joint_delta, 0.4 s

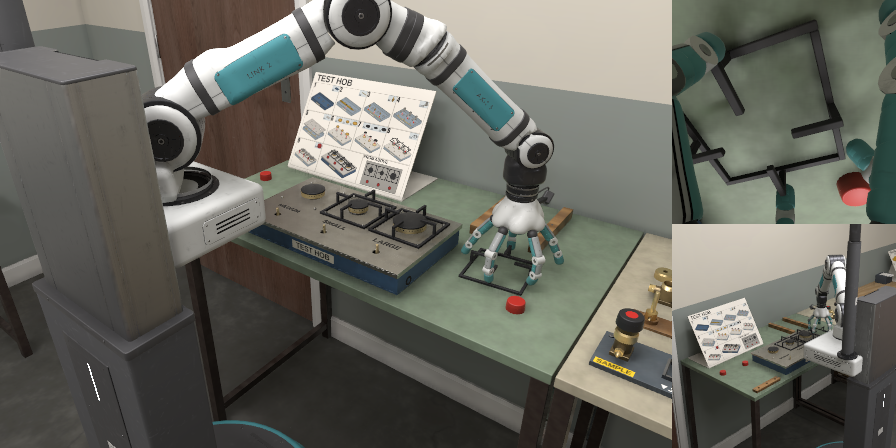R joints 42 56 77 0 47 114, 535 -428 29, 0 0 -100, -91 -41 0, 124, tips 0 -74 147, 94 -30 143, 37 50 147, -42 61 146, -94 -30 143. Torso joints 695. Base. Camera -418 -760 632, 68 57 -47, 63 -77 -3

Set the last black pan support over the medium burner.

R500472510500518500485t500508501i497501502m500500500r505487501l504501502 B500500500
